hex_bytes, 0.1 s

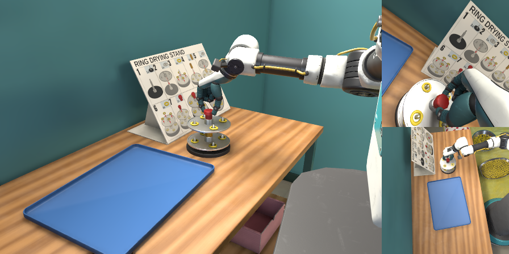R 55 369 997, -1 100 0, -76 -1 65, 13, tips 15 27 124, 16 67 125, 7 43 73, -10 40 65, -21 40 59. Base. Camera 502, 0 39 92, 100 0 0

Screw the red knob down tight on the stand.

8018038048017FA81DFFF8008008008008008008018007EB8008007F3800800800800800800
